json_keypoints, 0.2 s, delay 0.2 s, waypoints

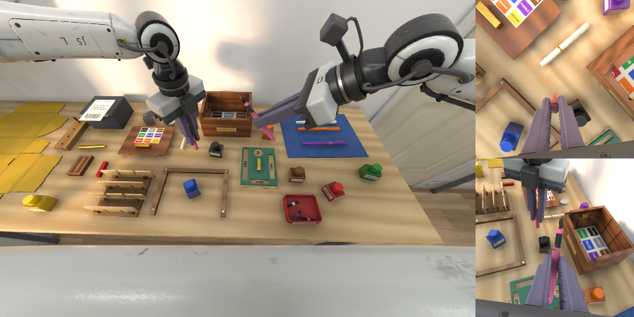R 441 -58 181, 30 64 -71, 90 -43 0, 12. L 464 137 85, 0 0 -100, 81 -59 0, 13. Base. Head 0 56. Camera 141 0 454, 56 0 -83, 0 -100 0
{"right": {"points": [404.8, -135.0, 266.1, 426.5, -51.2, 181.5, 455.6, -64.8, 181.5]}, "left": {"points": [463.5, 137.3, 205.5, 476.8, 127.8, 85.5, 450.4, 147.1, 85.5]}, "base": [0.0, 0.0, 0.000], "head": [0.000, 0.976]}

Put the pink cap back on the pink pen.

{"right": {"points": [405.2, -135.4, 266.6, 432.1, -54.3, 181.7, 450.4, -62.9, 181.6]}, "left": {"points": [464.9, 132.8, 254.5, 473.1, 125.9, 134.5, 457.0, 137.7, 134.4]}, "head": [-0.002, 0.976]}
